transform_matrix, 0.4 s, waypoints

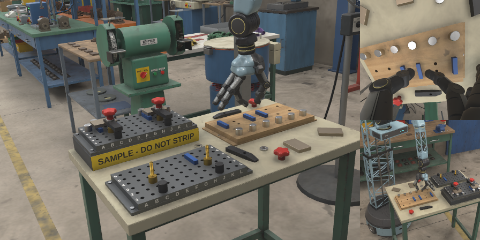R 674 -69 106, -4 -10 -99, 60 79 -10, 23, tips 0 -25 176, 30 124 157, 0 22 178, -30 124 158. Camera -29 1169 570, 60 -72 -35, -78 -63 -6
matrix: -0.798 0.602 -0.038 0.674 0.603 0.792 -0.097 -0.069 -0.028 -0.101 -0.994 0.106; gripper: 0.023; thumb: 0.000 -0.025 0.176; index: 0.030 0.124 0.157; middle: 0.000 0.022 0.178; ring: -0.030 0.124 0.158

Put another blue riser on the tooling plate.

matrix: -0.930 0.369 0.004 0.675 0.369 0.930 0.000 -0.151 -0.003 0.002 -1.000 0.067; gripper: 0.024; ring: -0.030 0.125 0.157
